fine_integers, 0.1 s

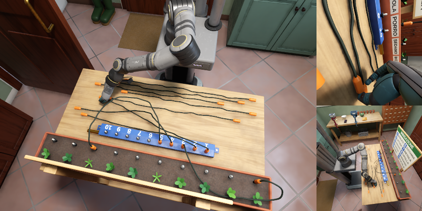R 405 -323 14, -5 -57 -82, 100 -9 0, 11, tips 13 23 104, 13 56 105, 6 36 61. Base. Camera 780 77 892, -40 -12 -91, -20 98 -4
40495,-32328,1393,19639,17951,-6226,1071,1281,2296,10434,1273,5626,10480,561,3627,6141,0,0,0

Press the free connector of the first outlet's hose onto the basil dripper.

40481,-32299,1106,19634,17953,-6219,1186,1274,2190,10428,1263,5581,10479,557,3643,6164,3,-9,0
